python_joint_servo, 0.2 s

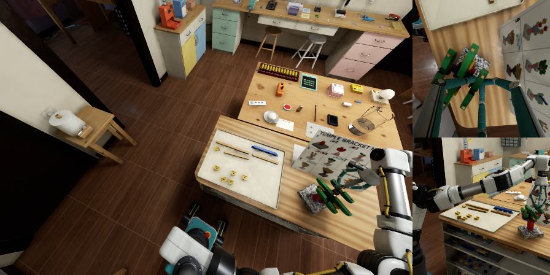R joints 128 50 -112 63 106 -101 45, 676 -510 175, -9 0 -100, 82 -56 -8, 9, tips 0 -19 199, 5 5 197, -5 5 198. Torso joints 192. Base. Camera 221 23 932, 41 25 -88, 50 -87 -1
arm.servo_j([2.231, 0.865, -1.948, 1.093, 1.851, -1.764, 0.788])
arm.gripper.move(0.009)
arm.move_thumb(0.000, -0.019, 0.199)
arm.move_index(0.005, 0.005, 0.197)
arm.move_middle(-0.005, 0.005, 0.198)
torso.move(0.192)
base.move(0.000, 0.000, 0.000)

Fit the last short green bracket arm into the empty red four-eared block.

arm.servo_j([2.226, 0.859, -1.955, 1.094, 1.844, -1.767, 0.801])
arm.gripper.move(0.000)
arm.move_thumb(0.000, -0.009, 0.196)
arm.move_index(-0.002, -0.002, 0.194)
arm.move_middle(0.002, -0.001, 0.194)
